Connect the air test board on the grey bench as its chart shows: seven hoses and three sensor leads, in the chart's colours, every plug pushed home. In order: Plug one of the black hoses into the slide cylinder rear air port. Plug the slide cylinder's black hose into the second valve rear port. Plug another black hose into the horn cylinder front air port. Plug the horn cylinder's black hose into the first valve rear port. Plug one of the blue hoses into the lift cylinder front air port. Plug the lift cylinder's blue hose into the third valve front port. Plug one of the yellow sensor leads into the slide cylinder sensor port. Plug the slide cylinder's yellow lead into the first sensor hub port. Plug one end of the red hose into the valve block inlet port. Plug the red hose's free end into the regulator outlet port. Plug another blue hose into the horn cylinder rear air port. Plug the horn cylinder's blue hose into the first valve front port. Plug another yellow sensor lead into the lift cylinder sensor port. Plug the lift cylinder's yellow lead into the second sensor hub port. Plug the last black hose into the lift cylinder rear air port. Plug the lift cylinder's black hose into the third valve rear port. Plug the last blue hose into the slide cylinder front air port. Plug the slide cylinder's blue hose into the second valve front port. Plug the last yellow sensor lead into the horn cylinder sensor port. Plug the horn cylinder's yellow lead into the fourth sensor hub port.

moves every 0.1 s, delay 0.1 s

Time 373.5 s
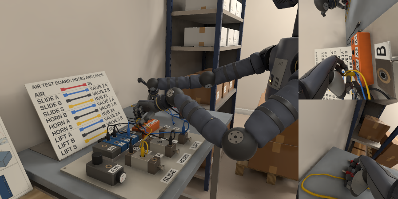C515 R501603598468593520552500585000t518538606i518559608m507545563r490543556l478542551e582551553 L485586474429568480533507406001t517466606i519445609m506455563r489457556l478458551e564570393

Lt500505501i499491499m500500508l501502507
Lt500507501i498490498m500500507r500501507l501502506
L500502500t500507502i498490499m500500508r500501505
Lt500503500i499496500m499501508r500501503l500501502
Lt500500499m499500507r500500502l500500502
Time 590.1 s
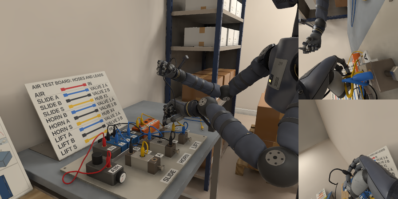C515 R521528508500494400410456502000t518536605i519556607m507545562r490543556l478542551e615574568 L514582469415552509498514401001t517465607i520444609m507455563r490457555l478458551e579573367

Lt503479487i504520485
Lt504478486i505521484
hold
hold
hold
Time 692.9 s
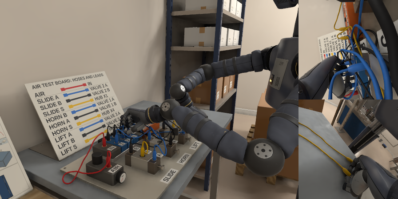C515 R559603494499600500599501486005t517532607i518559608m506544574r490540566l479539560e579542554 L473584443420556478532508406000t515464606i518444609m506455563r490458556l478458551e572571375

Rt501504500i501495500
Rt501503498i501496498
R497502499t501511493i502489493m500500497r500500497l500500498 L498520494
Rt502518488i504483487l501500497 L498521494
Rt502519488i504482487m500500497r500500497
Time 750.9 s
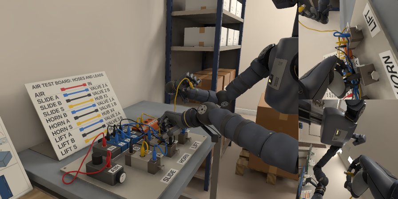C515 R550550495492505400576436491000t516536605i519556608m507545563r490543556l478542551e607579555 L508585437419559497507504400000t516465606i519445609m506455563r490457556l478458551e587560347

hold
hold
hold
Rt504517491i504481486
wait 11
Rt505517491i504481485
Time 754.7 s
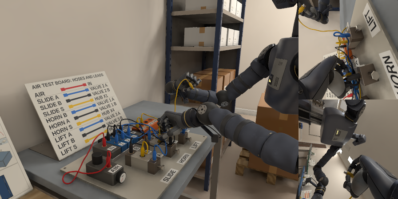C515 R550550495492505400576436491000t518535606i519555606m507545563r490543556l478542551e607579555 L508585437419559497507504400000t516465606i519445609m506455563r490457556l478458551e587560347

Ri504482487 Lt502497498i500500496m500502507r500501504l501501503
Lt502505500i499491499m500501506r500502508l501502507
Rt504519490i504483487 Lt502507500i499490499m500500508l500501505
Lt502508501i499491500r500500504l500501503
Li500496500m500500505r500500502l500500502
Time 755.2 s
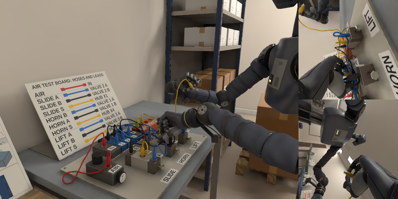C515 R550550495492505400576436491000t518535606i519555606m507545563r490543556l478542551e607579555 L508585437419559497507504400007t517469606i518438608m506457570r490459563l479460557e587560347

Li500499500r500500502
L500500500500500499500i500501500m500500502l500500502
L503498500500500494500
L505495501500500489500r500500501
L507493501501500487500t500499500
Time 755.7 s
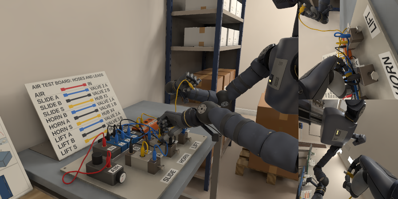C515 R550550495492505400576436491000t519535606i519555606m507545563r490543556l478542551e607579555 L509585437422562496507503400013t518473607i518434608m506457575r490459565l478461559e586558346

L508491501501499485500m500500499l501500500
L510489502501499484500t499498500
L512485504501500483500t499500500i500499500
L515478507502502482500
L516473510503504483500
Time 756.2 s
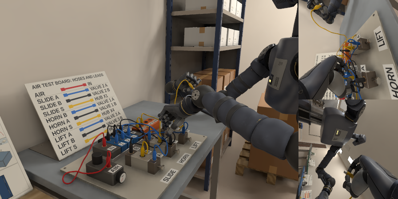C515 R550550495492505400576436491000t519535606i519555606m507545563r490543556l478542551e607579555 L515580438443582497509502400012t517472607i518434608m506457574r490459566l479461559e580552347

L514477512505509488500
L510483512507514492500
Rt502519489i504483488 L507488511508516495500
L505490510509516497500
L504491510509516497500
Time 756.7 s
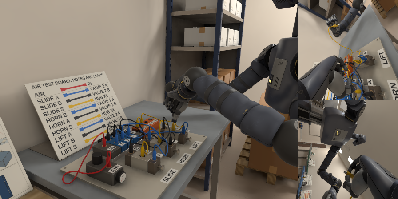C515 R550550495492505400576436491000t519535606i519555606m507545563r490543556l478542551e607579555 L522570445462591515490511401013t517473607i518433608m506457574r490459566l479461559e575549350

L504491511509516497500
L505490511509517497500
L505491510509517497500
L504491510509516497500
L504491511508516497500
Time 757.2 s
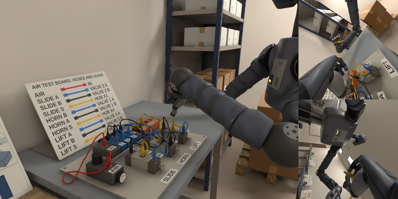C515 R550550495492505400576436491000t518535606i519555606m507545563r490543556l478542551e607579555 L525564452476588540461529413013t517473607i518433608m506457574r490459566l479461559e572553355

L504491512508517498500
L504491512509517498500
L504491512509516497500
L505492512508516497500
L506492513508516497500
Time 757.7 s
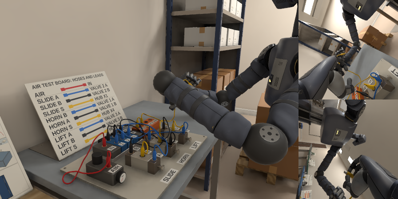C515 R550550495492505400576436491000t518535606i519555606m507545563r490543556l478542551e607579555 L529559459496580559438545435013t517473607i518433608m506457574r490459566l479461559e566557366

L507492514509517497500
L508493515509517498500
L508493516508516498500e488499527
L509493516508516497500e489498528
L509493516508516497500e490498530
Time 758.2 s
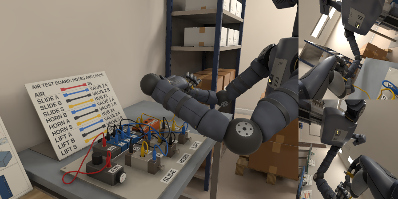C515 R550550495492505400576436491000t518535606i519555606m507545563r490543556l478542551e607579555 L533554467521569569425557466013t517473607i518433608m506457574r490459566l479461559e559559381

Rt503520488i504483489 L509494517508517497500e491498532
L508493518509517498500
L509494522509516498500
L510494526507514498500
L508497531504509498500e493488529
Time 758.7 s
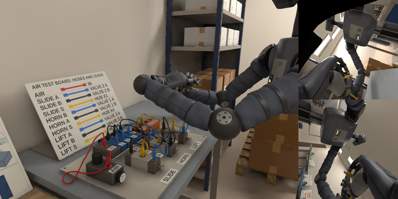C515 R550550495492505400576436491000t518535606i519555606m507545563r490543556l478542551e607579555 L539550477547555569423563501013t517473607i518433608m506457574r490459566l479461559e554557400

L505498531e494487521
L502499518e497493511
hold
hold
hold
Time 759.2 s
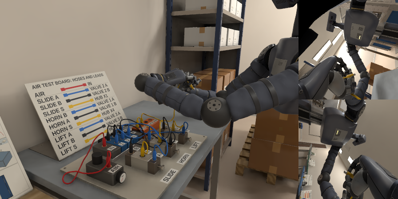C515 R550550495492505400576436491000t518535606i519555606m507545563r490543556l478542551e607579555 L542549489553552567424565510013t517473607i518433608m506457574r490459566l479461559e552553410

hold
hold
hold
hold
hold
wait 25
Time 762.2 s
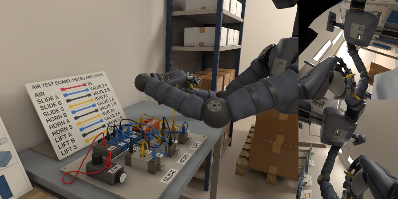C515 R550550495492505400576436491000t518535606i519555606m507545563r490543556l478542551e607579555 L542549488553552567424565510013t517473607i518433608m506457574r490459566l479461559e552553410

hold
Rt502520487i504483489
hold
hold
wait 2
Rt502518489
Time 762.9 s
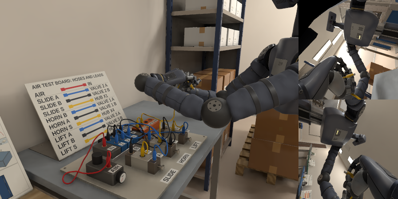C515 R550550495492505400576436491000t518536605i519556607m507545563r490543556l478542551e607579555 L542549488553552567424565510013t517473607i518433608m506457574r490459566l479461559e552553410

hold
hold
hold
hold
L506499506500504502500
L512498513499508503500
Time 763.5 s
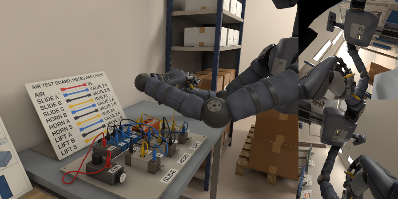C515 R550550495492505400576436491000t518536605i519556607m507545563r490543556l478542551e607579555 L542549488553552567424565510013t517473607i518433608m506457574r490459566l479461559e552553410

L515498520498509504500
L515498524498509504500
L511499522
Rt502518490i504482487 L507500517
L503500509
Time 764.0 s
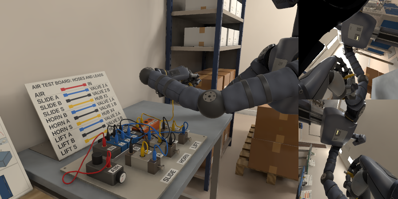C515 R550550495492505400576436491000t518536605i519556607m507545563r490543556l478542551e607579555 L549548498559557558423561519013t517473607i518433608m506457574r490459566l479461559e552549422

hold
hold
hold
L501500500500501500500
hold
hold
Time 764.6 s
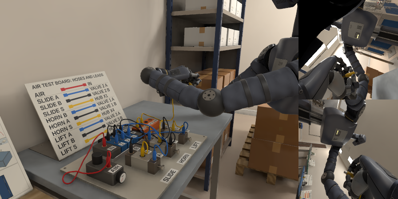C515 R550550495492505400576436491000t517536605i519556607m507545563r490543556l478542551e607579555 L550548501559557558423560519013t517473607i518433607m506457574r490459566l479461559e552548424

Lt500500499
hold
hold
hold
hold
Lt500500501
hold
Ri504482486 Li499500500
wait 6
L500501501
Lt500496500i500504500
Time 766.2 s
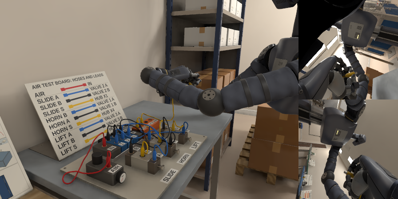C515 R550550495492505400576436491000t517536605i519556607m507545563r490543556l478542551e607579555 L550548501559557558423560519013t517473606i517433607m506457574r490459566l479461559e552548425

L501500501t500495500
Li500505500
Li500505500
Li500505500
Lt500498500i500505500
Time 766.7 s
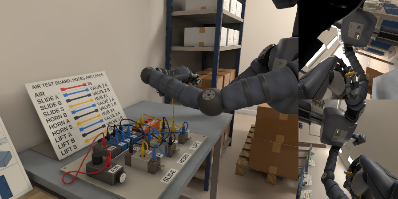C515 R550550495492505400576436491000t517536605i519556607m507545563r490543556l478542551e607579555 L550548501559557558423560519005t517468607i518439608m506457574r490459566l479461559e552548425

Rt503517491 L500500500t501497500i501505500
Lt501499500i501505500
Lt501497498i501504498
Lt501488494i502511493m500500498r500500498l500500498
Lt502483491i503515490m500500497r500500497
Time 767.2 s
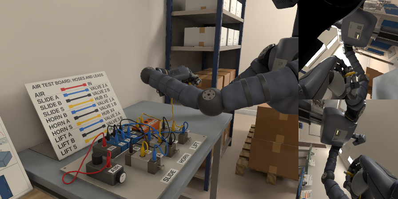C515 R550550495492505400576436491000t518535605i519555607m507545563r490543556l478542551e607579555 L550548501559557558423560519002t518467606i519444608m506457574r490459566l479461559e552548425

Lt501488494i502511494m500500497l501500497
Rt502514494i503486490 Lt501490495i502510495m500500497r500500497
Rt501505498i501494497 Lm500500497r500500497l501499498
Rt500499500i500501500 Lm500500497l500500498
Rt500498500i500502500 Lm500500497r500500497l500500498
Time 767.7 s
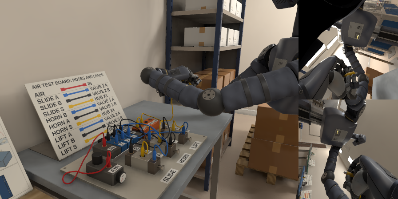C515 R550550495492505400576436491001t518535606i519556607m507545563r490543556l478542551e607579555 L550548501559557558423561519000t518465606i519444608m506457569r490460562l479460555e552548425

Rt500497500i500503499
Rt500496500i499503500 Lm500500497r500499497l500499498
Rt500494500i499508500m500499505r500498503l500499504
Rt500496500i499506500m500498507r500498506l500499503 Lt501490495m500500497r500499498l500499498
Rt500499500i500504500m500498507r500499504l501498506
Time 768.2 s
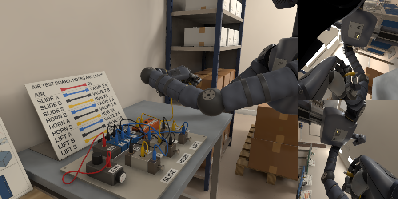C515 R550550495492505400576436491010t517528606i518563607m507544565r490542558l478541552e607579555 L550549501559557558423561519000t518465606i519444608m506456565r490459558l479459553e552548425

Rm500500506r500500502l500499503 Lm500499498r499499498
R500500502t500499501i500503501m500501505r500500502 Ll500499499
R500500511l500500502
R500500521i499502500r500500502
R498502524r500500502
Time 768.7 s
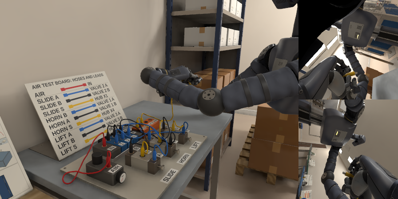C515 R550550498492505400576436490014t518527607i518567608m507543574r490541562l478539557e607578555 L550549501559557558423560519001t518465606i519444608m506456563r490458556l478458551e552548425

R495504521r500500502l501500502e498492509
R496504512r500500502e498494506
hold
Rr500499501
R500499500r500499501
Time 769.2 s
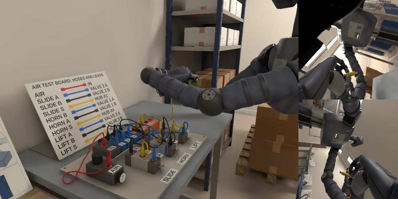C515 R549551506492505400576436491014t517527607i517568607m507544574r490541565l479539559e607576559 L550549501559557558423560519001t518465606i519444608m506456563r490458556l478458551e552548425

R501499502 L500500500500499501500
R505495509501503500500 L496500499499494502500
R509489518501506500500 L492499498498489503500
R514484527500508500500 L490498497497486504500e496501475
R516482533499509500500 L488498498497483505500
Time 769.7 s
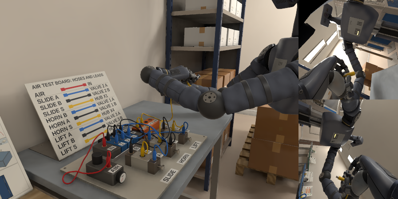C515 R551548511486506401575436485014t517527607i517568607m507544574r490540566l479539560e610576562 L547549501550560562419558509001t518465606i519444608m506456563r490458556l478458551e552549421

R517481535499509500500 L487498498496482506500t501489494i502512493m500499500r500499500
R516481533500509500500 L487499498496482506500t501490495i502511494
R513484527500508500500e521500510 L487499498497482505500
R510489520500506500500e514502504 L487499498497483505500t501488494i500512493
R506494510e508501503 L486499498497483506500t501489495i500511494
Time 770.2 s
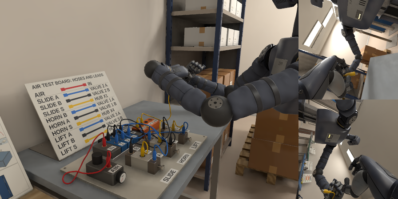C515 R559539529469506405572436473014t517527607i517568607m507544574r490540566l479539560e625575572 L539548500520569570416549477001t517465606i521444609m506455563r490457556l478458551e551550406

L486499498497482506500
R500500500 L487500498497482505500
L487500499497482505500t502488494i499512493
L488500499496482506500t502489494i499511493
L488500500496483506500t502488493i500512492e500491482
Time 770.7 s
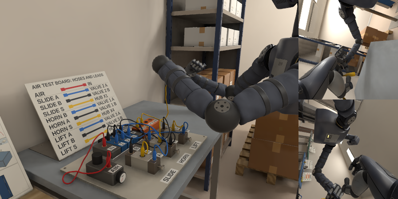C515 R560538530468506405571436472014t517527607i517568607m507544574r490540566l479539560e627575573 L530549500489574566424537446001t516465607i520444609m506455563r490457556l478458551e552550395

L487501500497483506500t503486492i503514491
L487501499497482505500t502489494i501511493r500499499
L487501499497482505500t502488494i501512493
L487502500496483506500t502489494i501511493
L487502501496482506500t502487493i497511493
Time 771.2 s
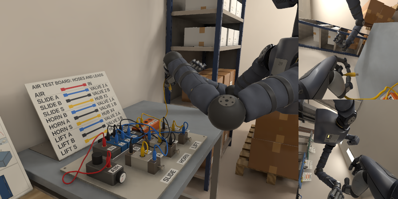C515 R560538530468506405571436472014t517527607i517568607m507544574r490540566l479539560e627575573 L522549499461575553444526421001t516466607i524445609m506455563r490457556l478458551e551545387

L487502501496482506500t503488494i496510494
L487503501496482506500t504487493i496510494
L486502501497482506500t504488494
L486502501497483505500t504486492i501513492
L486502501496483505500t503484491i501515490
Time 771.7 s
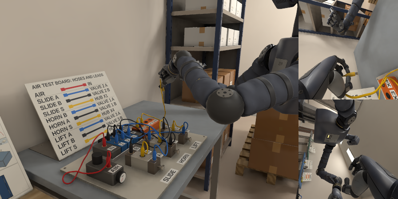C515 R560538530468506405571436472014t517527607i517568607m507544574r490540566l479539560e627575573 L513551499438573530472515405001t516465607i521445609m506455563r490456556l478458551e550541387

L486502501496482506500t504482489i503517488
L486502501497482506500t504480488i504518487
L485503501496482506500t504478486i504520485
L485505501496482506500t504477485i505521484
L486513501496483506500
